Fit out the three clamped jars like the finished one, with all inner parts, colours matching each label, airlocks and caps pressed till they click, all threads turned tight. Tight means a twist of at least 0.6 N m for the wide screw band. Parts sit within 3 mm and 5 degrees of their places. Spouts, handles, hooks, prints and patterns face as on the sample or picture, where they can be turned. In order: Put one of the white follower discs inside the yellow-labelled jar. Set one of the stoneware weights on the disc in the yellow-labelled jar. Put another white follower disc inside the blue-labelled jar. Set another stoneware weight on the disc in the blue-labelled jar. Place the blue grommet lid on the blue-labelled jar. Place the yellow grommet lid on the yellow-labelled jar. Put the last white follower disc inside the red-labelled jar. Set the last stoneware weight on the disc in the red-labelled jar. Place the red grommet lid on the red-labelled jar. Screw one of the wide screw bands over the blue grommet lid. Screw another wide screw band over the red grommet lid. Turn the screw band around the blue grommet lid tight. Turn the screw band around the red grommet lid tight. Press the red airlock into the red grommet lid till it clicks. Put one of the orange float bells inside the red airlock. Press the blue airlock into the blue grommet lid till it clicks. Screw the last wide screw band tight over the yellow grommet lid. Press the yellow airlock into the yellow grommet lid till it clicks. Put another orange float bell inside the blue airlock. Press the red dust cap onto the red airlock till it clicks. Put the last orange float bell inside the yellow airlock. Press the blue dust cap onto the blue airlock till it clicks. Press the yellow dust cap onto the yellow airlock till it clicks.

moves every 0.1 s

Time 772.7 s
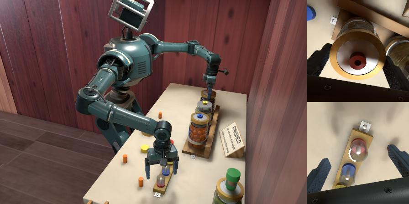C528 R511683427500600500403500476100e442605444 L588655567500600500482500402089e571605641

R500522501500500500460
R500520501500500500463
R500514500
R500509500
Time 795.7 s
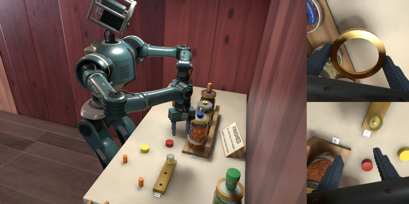C528 R533663470500600499403500477054e468604435 L544652531500600500434500575089e550604606

R478541479e475512490 L543474500500482500500
R480536481 L546481500500482500500
R482533484 L548489500500482499500
R487524488 L545494500500482499500
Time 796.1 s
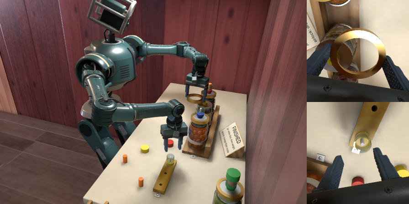C528 R525678462500600500403500477054e458609431 L563645532499600500416500555089e550599606

R491517492 L539497500500482499500
R496508496 L529500501500485499500
L520502500500488499500
L510502500
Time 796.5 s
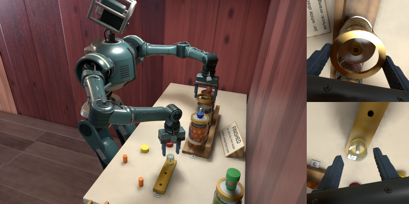C528 R524682460500600500403500476054e456610431 L574645532500600500407500536089e550599603

L503501500500498500500
hold
hold
hold
L500510500
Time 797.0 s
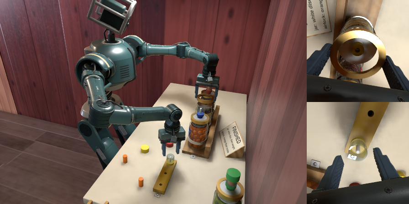C528 R524681460500600500403500477054e456610431 L575645532500600500407500536089e550599603

L500519500
L500519500
L500513500
L500509500
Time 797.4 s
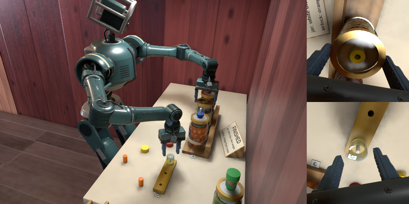C528 R524681460500600500403500477054e456610431 L575652532500600500407500536089e550603603

L500508500
hold
L500502500
hold
hold
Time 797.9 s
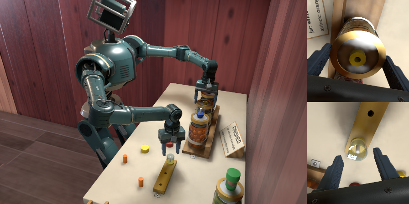C528 R524681460500600500403500477054e456610431 L575654532500600500407500536089e550604603

L500502500500516500500
L500502500500533500500e500498501
L500502500500545500500
L500502500500551500500
